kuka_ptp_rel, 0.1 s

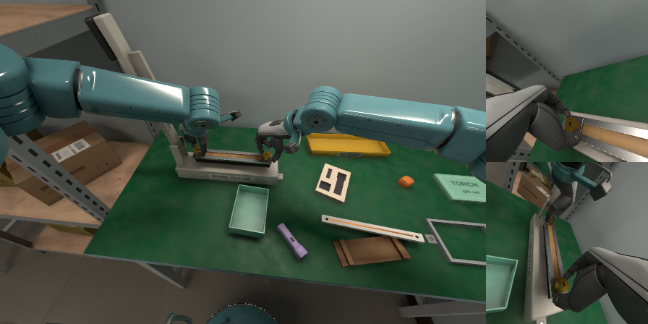R joints 94 32 -94 96 71 -50 25, 548 -51 109, 0 -1 -100, 69 72 -1, 20, tips 15 23 124, 15 71 125, 6 43 74. L joints 110 23 -115 96 65 -87 122, 561 165 110, 0 0 -100, -70 -71 0, 19, tips 15 -23 124, 16 -70 125, 6 -43 70. Torso joints 280. Base. Camera 157 4 512, 66 3 -75, 5 -100 0

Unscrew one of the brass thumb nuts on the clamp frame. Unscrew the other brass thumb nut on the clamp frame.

R: PTP_REL {A1 -0.17, A2 -1.64, A3 0.05, A4 1.81, A5 -6.12, A6 -6.81, A7 14.13}
R: GRIP(20.1)
L: PTP_REL {A1 1.40, A2 3.03, A3 -1.72, A4 3.12, A5 -2.82, A6 6.55, A7 -7.36}
L: GRIP(19.3)
L: SET_index({index_x 0.0, index_y -1.1, index_z -0.2})
